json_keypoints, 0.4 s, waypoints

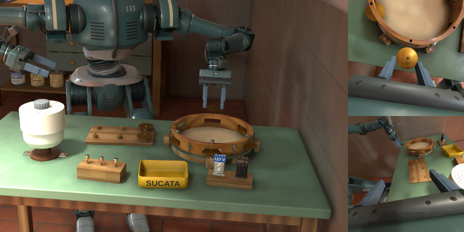R 367 -251 210, 21 91 -37, 98 -21 3, 110. L 446 289 77, 40 -16 -90, -35 -94 1, 48. Base. Camera 1875 -270 612, -90 26 -35, 27 96 3
{"right": {"points": [342.4, -359.9, 254.1, 303.5, -237.4, 208.2, 430.5, -264.7, 211.9]}, "left": {"points": [398.2, 308.4, 185.4, 433.8, 257.2, 77.4, 457.9, 320.8, 76.6]}, "base": [0.0, 0.0, 0.000]}

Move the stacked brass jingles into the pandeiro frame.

{"right": {"points": [342.4, -359.9, 254.1, 303.4, -237.4, 208.3, 430.5, -264.6, 211.9]}, "left": {"points": [403.0, 306.1, 159.3, 439.2, 256.4, 51.3, 462.1, 317.1, 50.5]}, "base": [-0.1, 0.1, 0.000]}
